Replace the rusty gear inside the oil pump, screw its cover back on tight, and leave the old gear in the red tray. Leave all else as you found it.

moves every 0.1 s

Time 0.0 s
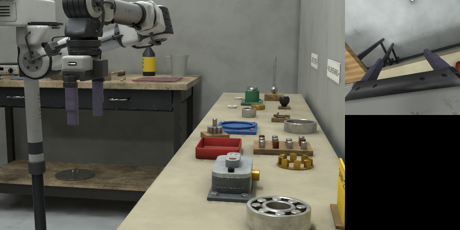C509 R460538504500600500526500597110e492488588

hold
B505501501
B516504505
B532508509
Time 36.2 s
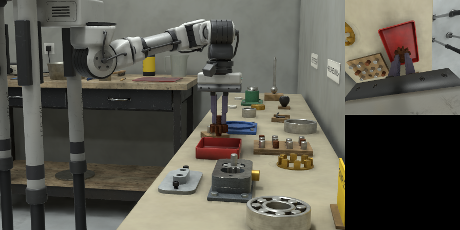C509 R535554574500600500402500519013e524495664

R499525499
R500519500
R500512500
R500508500
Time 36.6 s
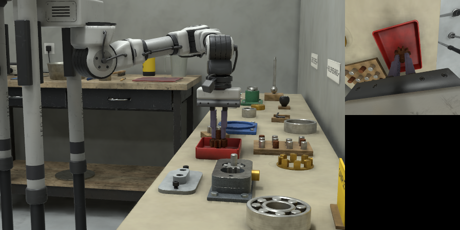C509 R535563574500600500402500519013e525499664

R500504500
hold
hold
R500503500500500500519
hold
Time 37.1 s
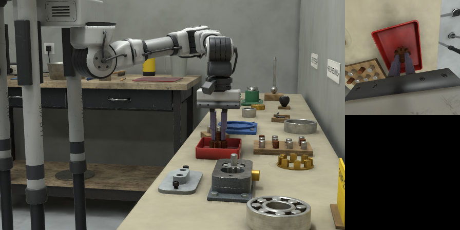C509 R535563574500600500402500519013e525499664

hold
hold
hold
hold
hold
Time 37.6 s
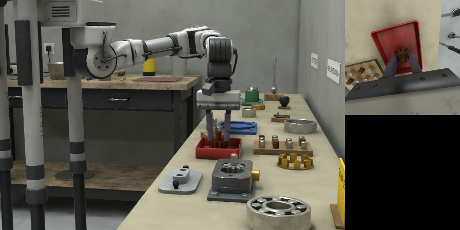C509 R535564574500600500402500519032e525499664

hold
R500489500
R500476501
R500460502
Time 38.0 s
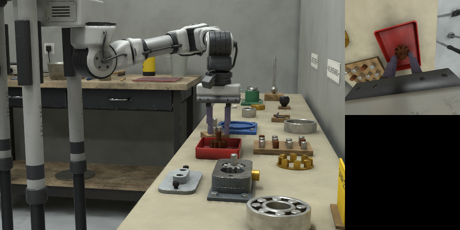C509 R535558574500600500402500519032e524497664

R500453506500498500504
R501460523500493500500
R501475542500487500500
R501489556500483501500
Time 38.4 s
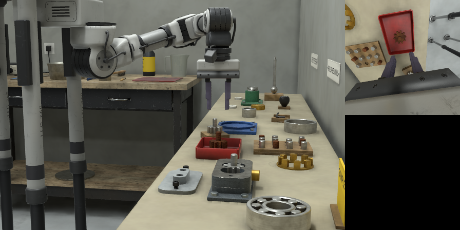C509 R536544585501600499400501507036e517490672

R501496559500482501500
R501500560501482500500
R502501559501482500500
R501506555501483500500e458511534
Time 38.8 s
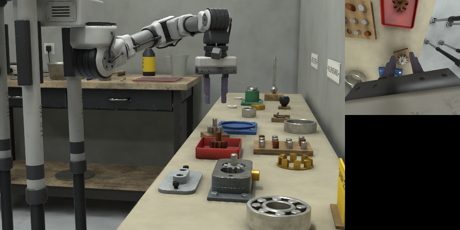C509 R536543609500600500402500482036e500491690

R502512547500486500500e464514527
R501519530500491500500
R500520513
R500514503
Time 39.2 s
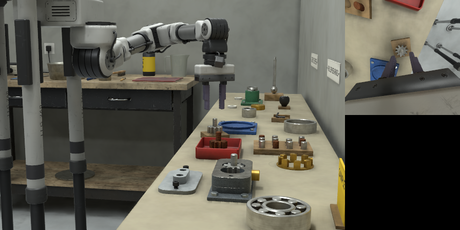C509 R536550620500600500404500471036e489496698

hold
hold
hold
R501506502
R502513504500499501500
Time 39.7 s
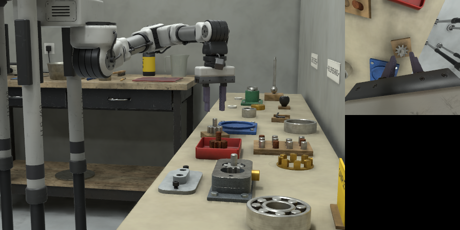C509 R537552621500600500404500471036e489497698

R501518504
R501519502
R500520500
R500518500
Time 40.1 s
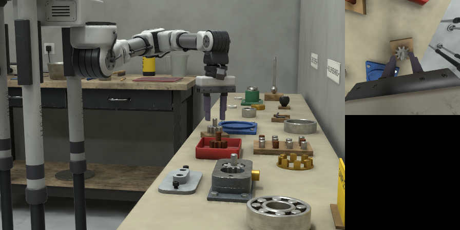C509 R537559622499600500405499470036e489501699

R500511500
hold
hold
hold
R500500500500500499464
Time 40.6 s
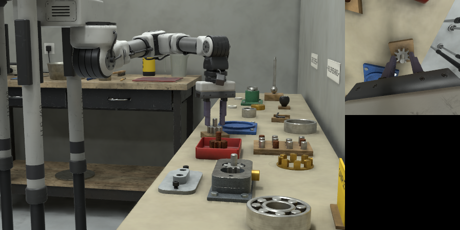C509 R537562622499600500404500470036e489502699

hold
R500500500500500500500
hold
hold
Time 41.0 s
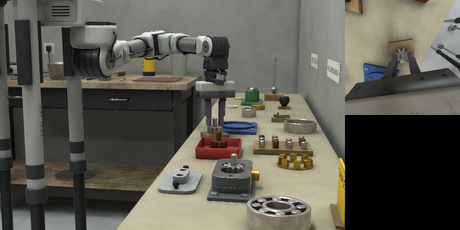C509 R537562622500600500404500470021e489502699

hold
hold
hold
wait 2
R500487500
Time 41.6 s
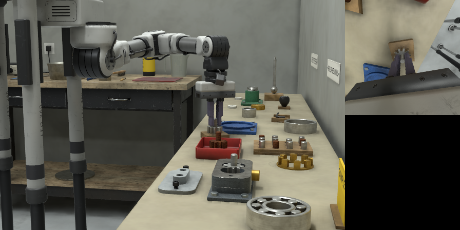C509 R537562622500600500404500470013e489502699

R500472500
R500454500
R500444497
R500448481500496500500
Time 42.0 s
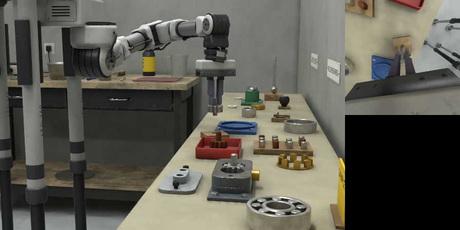C509 R537543621500600500405500470013e488494698

R499462461501493500500
R499481444501490500500
R499493436500488500500
R499499434499487500500
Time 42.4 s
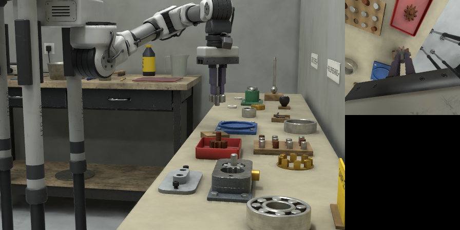C509 R537536598500600501410500456013e502483685

R500500433499487500500e546495450
R500500433499487500500e546505447
R499501433500487500500e541502443
R499500433500487499500e533494440
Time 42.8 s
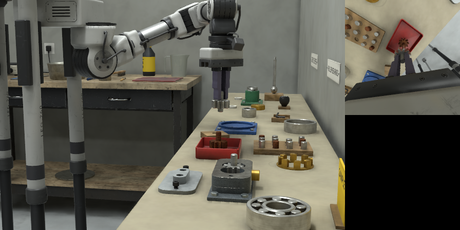C509 R536536571499600501420500440013e520482663

R499499433499487499500e531504438
R500499433499487500500e527508437
R500500433499487500500e520504435
R500499433500488500500
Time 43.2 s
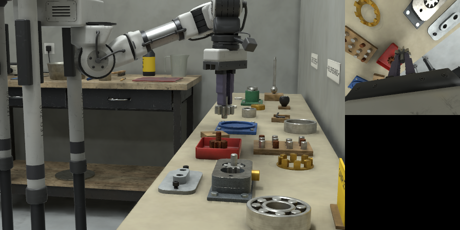C509 R536536543499600500432500427013e530482637

R499499433500488499500
R500499433499487499500
R500500432499487500500
R501500432499487500500
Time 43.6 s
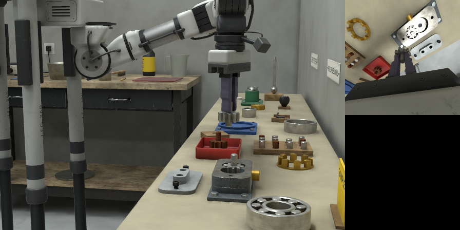C509 R535536520500600500444500417013e532482610

R500502434500488500500
R500515445500489499500
R501530459499492499500
R502535478
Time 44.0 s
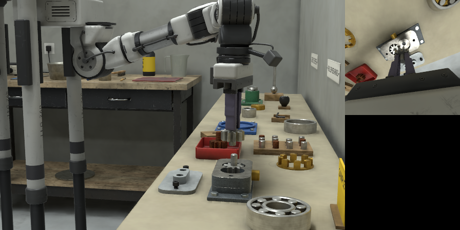C509 R534542497500600501457500410013e527486587

R502530493499499500500
R502517501
hold
hold
hold
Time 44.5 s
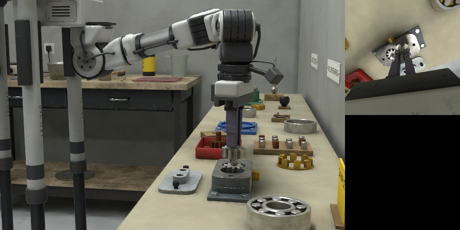C509 R535550495500600500458500409013e528490586

R500506500501501500500
R499512500501503500500
R499515500500503500500
R499513500
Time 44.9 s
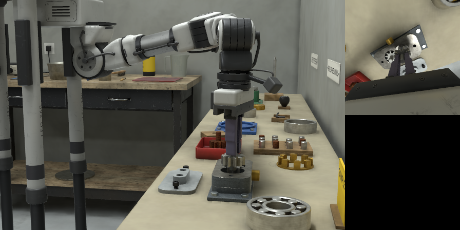C509 R535555495500600500455500411013e528492585

R500511500
R500509500
R500506500
hold
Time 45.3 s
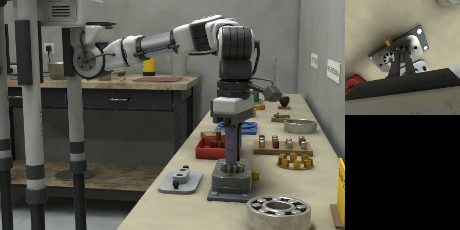C509 R535558495500600500455500411013e529494585

hold
hold
R500503500
R500507500
R500510500
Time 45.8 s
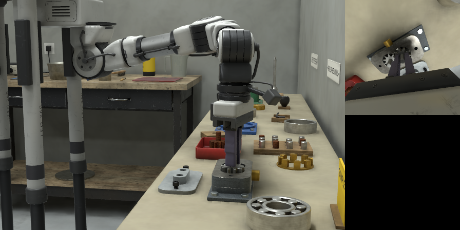C509 R535560495500600500455500411013e529495585

R500508500
R500505500
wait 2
R500501500500500500517
hold
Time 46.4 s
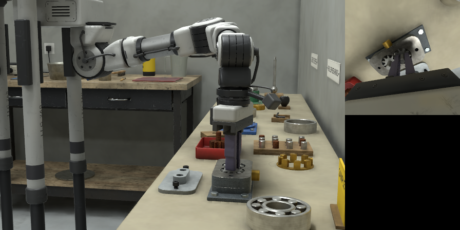C509 R535562495500600500455500411013e529496585

hold
hold
R500501500
hold
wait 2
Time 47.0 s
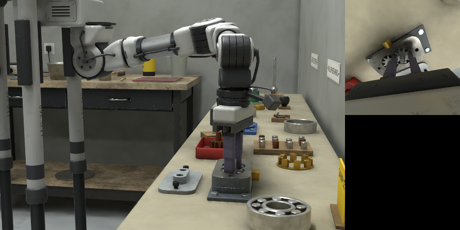C509 R535562495500600500455500411030e529496585

R500486500
R499473501500502500514
R492466504500513500500
R482472508500526500500
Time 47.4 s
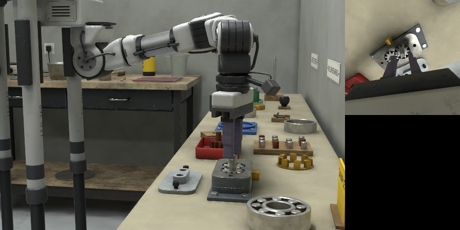C509 R533554495500600500450500414037e529492586

R471482511500541500500
R464493514500551500500
R461499516501557500500
R462502516501556500500
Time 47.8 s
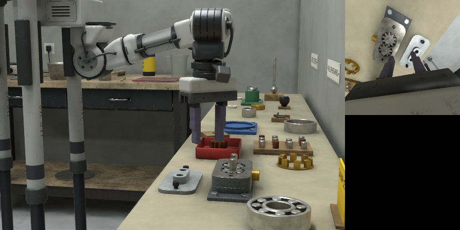C509 R520549501500600500407500463044e530490591

R467511514500549500500
R474521511500539501500
R484528506500523501500
R494528502500509501500
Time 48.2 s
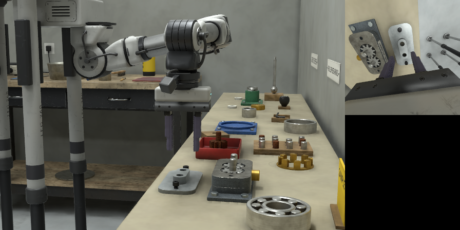C509 R509556505500600500402500518044e532494593

R499518500
R500507500500500500500
hold
hold
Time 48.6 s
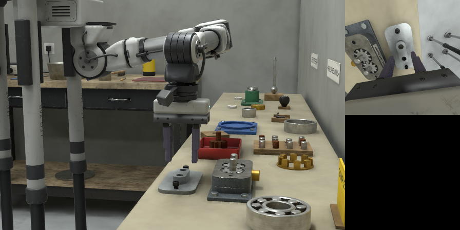C509 R509561505500600500402500519044e532496593

hold
R500507500
R500514500
R500518501
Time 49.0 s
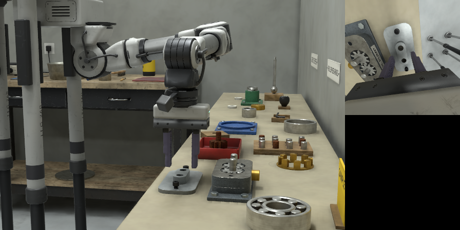C509 R509565505500600500402500519044e532498593

R501516500
R500514500
R500512500
R500508500
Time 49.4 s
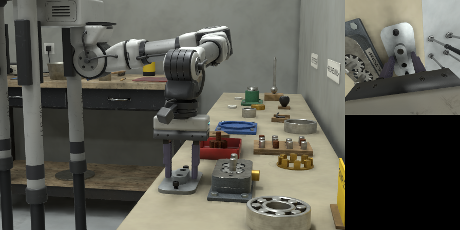C509 R509570505500600500402500519044e533501592

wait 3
R500500500500500500460
R500500500500500500460
R500500500500500500460
hold
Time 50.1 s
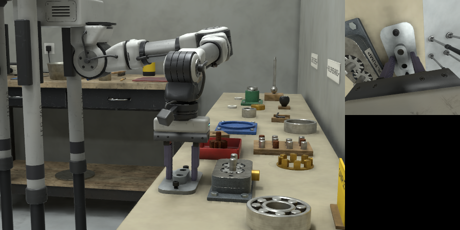C509 R509571505500600500402500519035e533501592

R500500500500500500465
hold
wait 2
R500488500
R500474500e499491501
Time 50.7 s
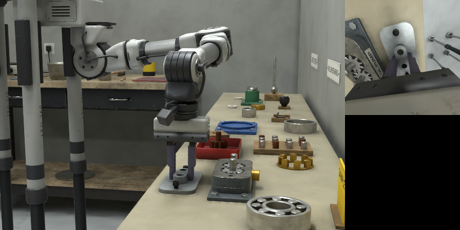C509 R509570505500600500402500519028e533501592

R501458500
R503451500
R510461497
R515478496
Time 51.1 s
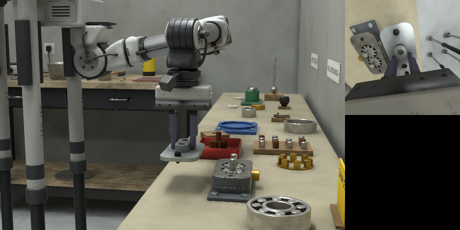C509 R511553505500600500402500519028e532493593

R512493497
hold
R500499500
hold
